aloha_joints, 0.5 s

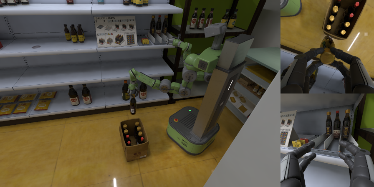R joints -36 2 67 98 106 97 -110, 559 -70 993, 99 -15 0, -15 -99 -1, 64, tips 19 -40 146, 18 40 147, -18 40 147, -18 -40 147. L joints 37 2 79 31 58 -145 -73, 463 481 564, 0 0 -100, 7 100 0, 14, tips 20 15 145, 18 -16 145, -18 -15 145, -18 17 145. Torso joints 313. Base. Camera -497 1189 1489, 61 -51 -60, -62 -78 3
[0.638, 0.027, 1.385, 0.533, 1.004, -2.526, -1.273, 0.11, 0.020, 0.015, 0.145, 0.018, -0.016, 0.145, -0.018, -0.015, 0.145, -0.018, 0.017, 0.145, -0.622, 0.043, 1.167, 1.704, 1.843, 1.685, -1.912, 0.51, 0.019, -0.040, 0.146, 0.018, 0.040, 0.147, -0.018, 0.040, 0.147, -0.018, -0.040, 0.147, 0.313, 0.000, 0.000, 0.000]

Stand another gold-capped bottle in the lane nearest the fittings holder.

[0.387, 0.170, 1.392, 0.358, 0.967, -2.475, -0.954, 0.00, 0.019, -0.014, 0.127, 0.020, 0.027, 0.114, -0.016, 0.027, 0.115, -0.016, -0.026, 0.115, -0.731, -0.158, 0.927, 1.871, 1.950, 1.418, -1.624, 0.51, 0.019, -0.040, 0.146, 0.018, 0.040, 0.147, -0.018, 0.040, 0.147, -0.018, -0.040, 0.147, 0.313, 0.000, 0.000, 0.000]
